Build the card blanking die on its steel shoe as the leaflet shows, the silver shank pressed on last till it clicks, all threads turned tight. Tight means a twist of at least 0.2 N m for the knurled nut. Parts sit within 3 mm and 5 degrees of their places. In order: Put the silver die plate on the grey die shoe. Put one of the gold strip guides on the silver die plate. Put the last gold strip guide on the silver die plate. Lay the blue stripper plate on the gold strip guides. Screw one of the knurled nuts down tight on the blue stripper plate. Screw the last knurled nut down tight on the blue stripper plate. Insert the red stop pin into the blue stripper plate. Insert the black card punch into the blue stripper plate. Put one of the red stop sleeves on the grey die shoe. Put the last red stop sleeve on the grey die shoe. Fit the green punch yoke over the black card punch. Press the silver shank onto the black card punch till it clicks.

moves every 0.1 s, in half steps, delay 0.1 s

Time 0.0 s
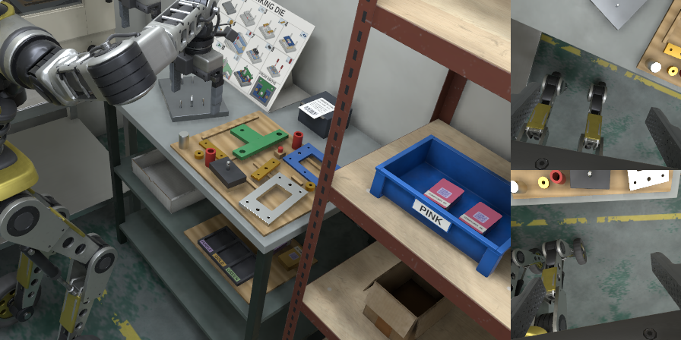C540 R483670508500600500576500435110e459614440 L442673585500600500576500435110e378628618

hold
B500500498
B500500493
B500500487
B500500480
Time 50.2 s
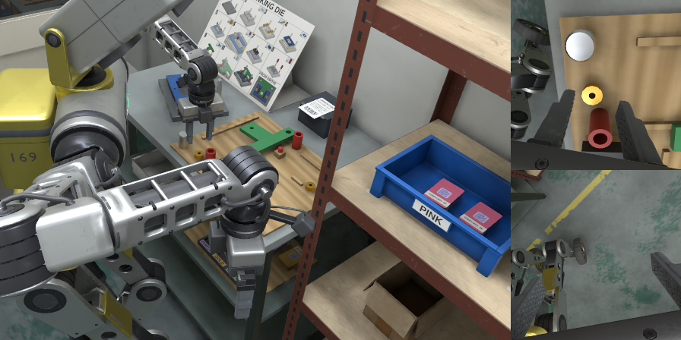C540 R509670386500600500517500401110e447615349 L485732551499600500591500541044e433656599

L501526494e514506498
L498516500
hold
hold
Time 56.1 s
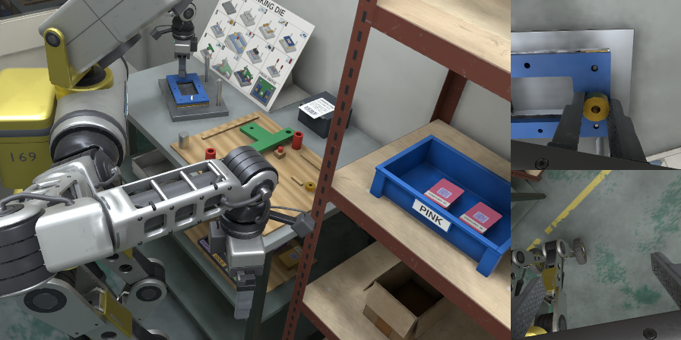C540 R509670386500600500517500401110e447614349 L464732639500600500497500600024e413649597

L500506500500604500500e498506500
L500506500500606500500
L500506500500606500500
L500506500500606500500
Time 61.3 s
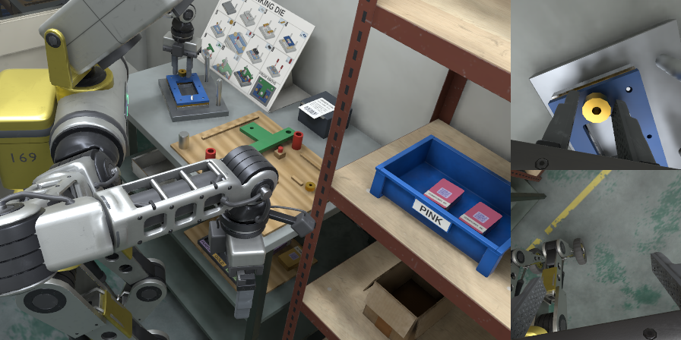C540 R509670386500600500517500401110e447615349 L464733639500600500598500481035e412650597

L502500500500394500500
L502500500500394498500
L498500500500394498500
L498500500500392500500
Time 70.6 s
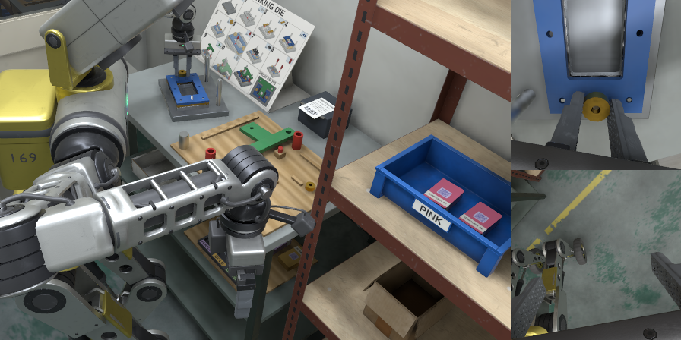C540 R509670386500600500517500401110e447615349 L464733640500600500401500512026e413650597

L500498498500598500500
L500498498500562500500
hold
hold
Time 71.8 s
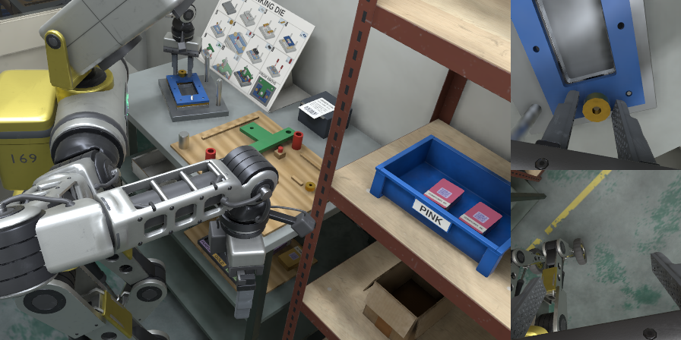C540 R509670386500600500517500401110e447615349 L465733639500600500400500506036e413649597

L500500500500396500500
L500500500500396500500
L500500500500396500500
L500500500500396498500
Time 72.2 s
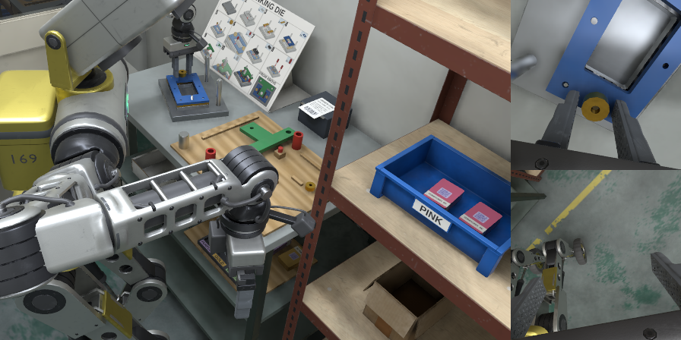C540 R509670386500600500517500401110e447615349 L464733639500600500425500434036e413649597

L500500500500396498500
Re500500498 L500500500500396500500e498506500
L502500500500396500500
L502500500500398500500
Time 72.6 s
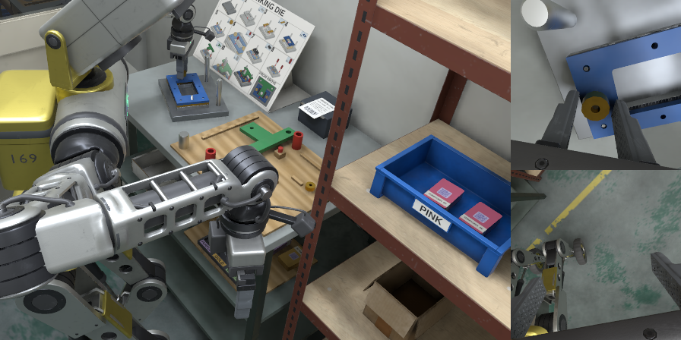C540 R509670386500600500517500401110e447615349 L464733639500600501493501400036e413650597

L498502500498398500500
L500500500500396500500
L500500500500396500500
L500500500500396500500
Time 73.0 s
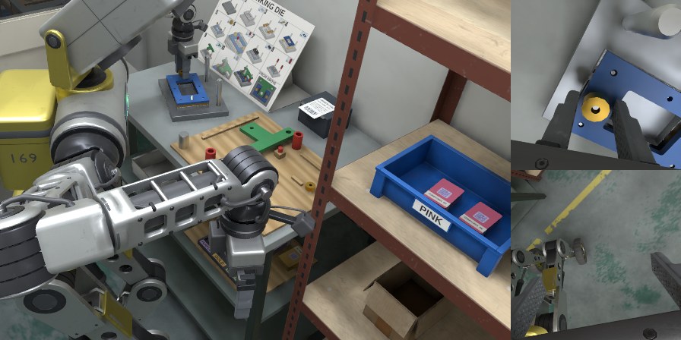C540 R509670386500600500517500401110e447615349 L465733639500600500565500424036e413650597

L500500500500396500500
L500500500500396500500
L500500500500396498500
L500500500500396498500
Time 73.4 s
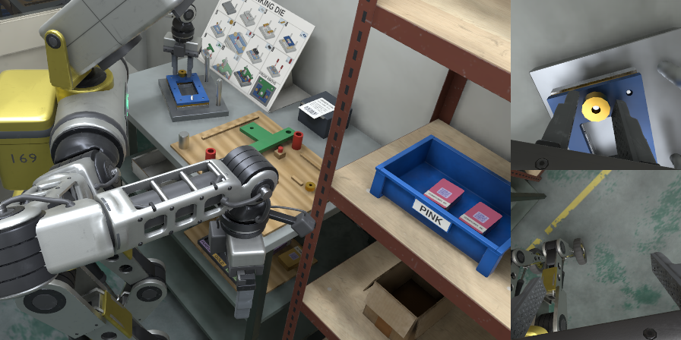C540 R509670386500600500517500401110e447615349 L464733639500600500600500501036e413649597

L500500500500396500500
L500500500500396500500
L500500500500404500500e496504501
L500500500500438500500
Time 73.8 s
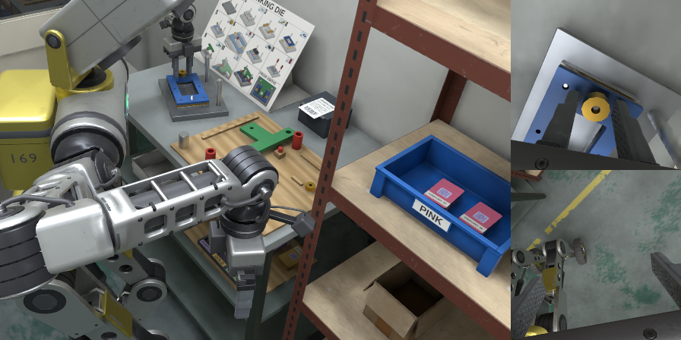C540 R509670386500600500517500401110e447615349 L464733639500600500577500563036e413649597

L500498500500476500464
L500498500500494500500
L500500500500506500500
L500500500500542500500
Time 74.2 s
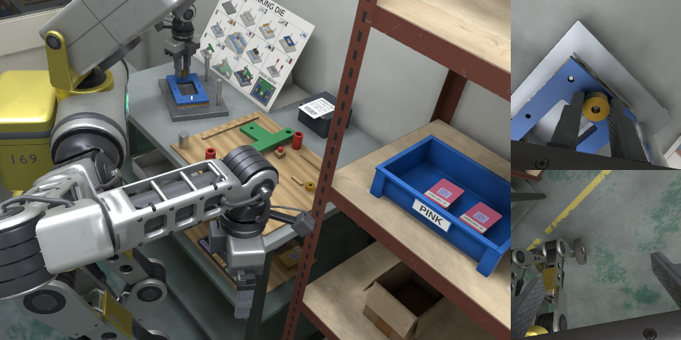C540 R509670386500600500517500401110e447616349 L464733639500600500564500577026e413649597

L500500500500582500500
L500500500500602500500
L500500500500606500500
L500500500500604500500
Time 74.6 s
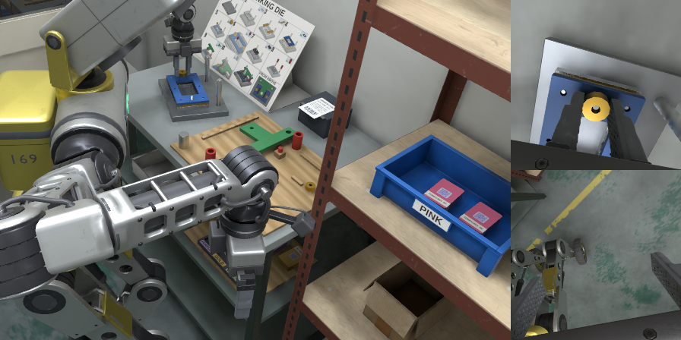C540 R509670386500600500517500401110e447616349 L464733639500600500596500527026e413649597

L500500500500604500500
L500500500500606500500
L500500500500606500500
L500500500500604500500
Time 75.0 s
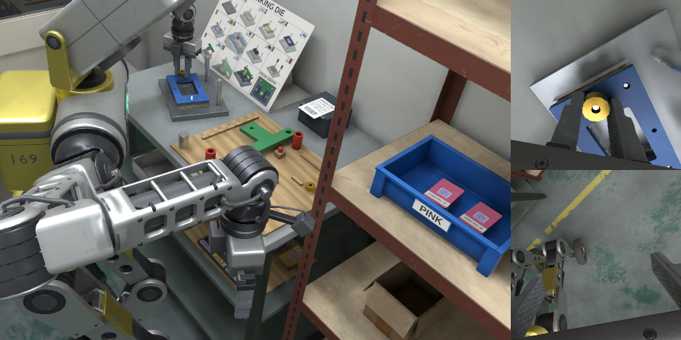C540 R509670386500600500517500401110e447616349 L464733639500600500587500451026e413649597

L500500500500604500500
L500500500500604500500
Re500500498 L500500500500606500500e496506499
L500500500500606500500
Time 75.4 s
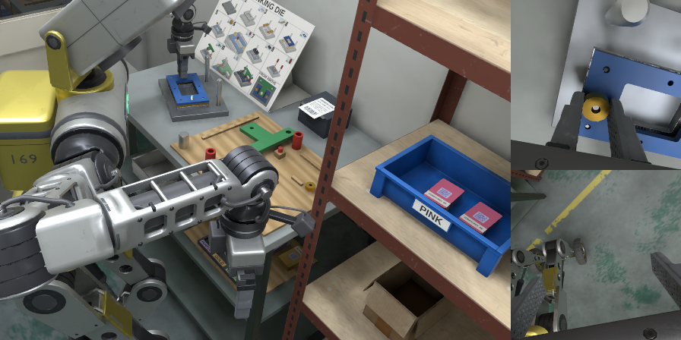C540 R509670386500600500517500401110e447616349 L464733639500600500517500402026e413650597

L500500500500604500500
L500500500500604500500
L500500500500604500500
L500500500500606500500
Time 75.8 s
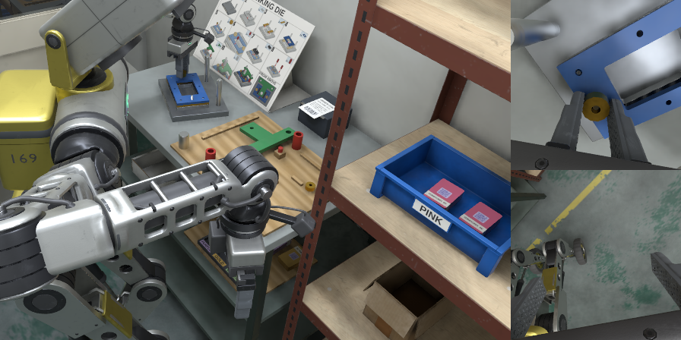C540 R509670386500600500517500401110e447616349 L464733639500600500443500418026e413650597

L500500500500606500500
L500500500500604500500
L500500500500604500500
L500500500500606500500
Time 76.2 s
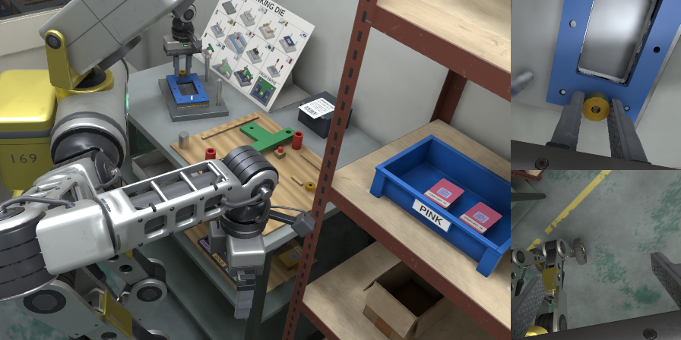C540 R509670386500600500517500401110e447616349 L464733639500600500402500482026e413650597

L500500500500606500500
L500500500500604500500
L500498500500598500500
L500498500500562500500
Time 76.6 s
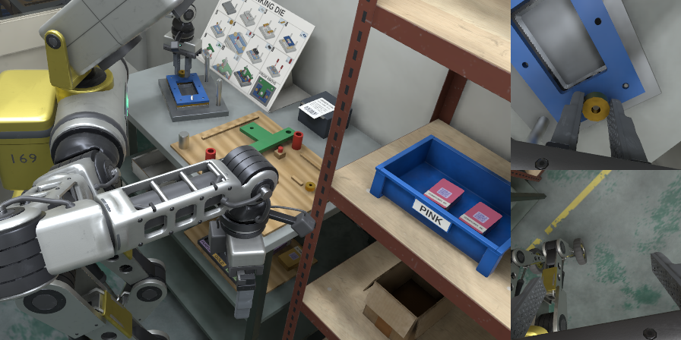C540 R509670386500600500517500401110e447616349 L464733639500600500412500548026e413649597

hold
hold
hold
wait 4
L500496500500498500510
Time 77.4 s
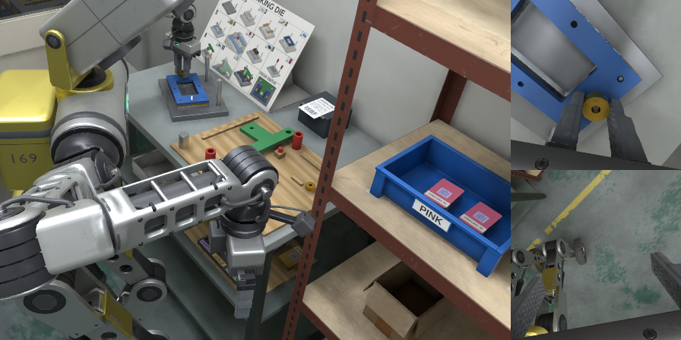C540 R509670386500600500517500401110e447616349 L464733639500600500423500563026e413649597

L500496500500490500500
L500496500500452500500
L500500498500414500500
L500502500500398500500
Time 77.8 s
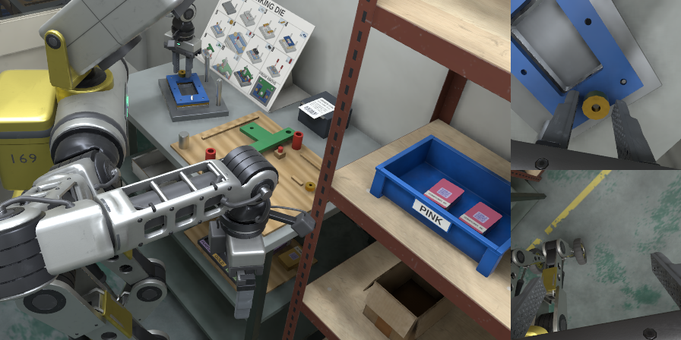C540 R509670386500600500517500401110e447616349 L464732639500600500409500542036e413649597

L500502500500394500500
L500500500500394500500
L500500500500394500500
L500500500500392500500
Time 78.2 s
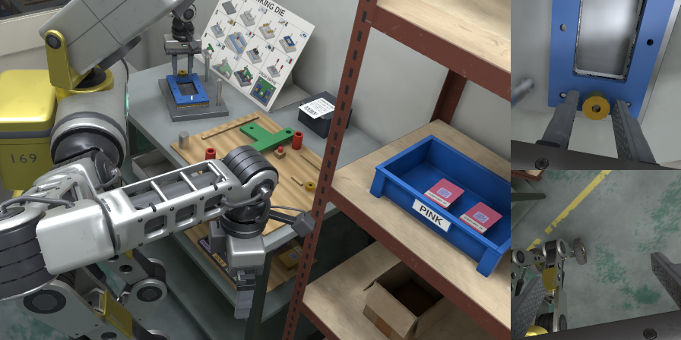C540 R509670386500600500517500401110e447616349 L465732639500600500406500466036e413649597

L500500500500392500500
L502500500500394500500
L500500498500394500500
L500500498500394500500
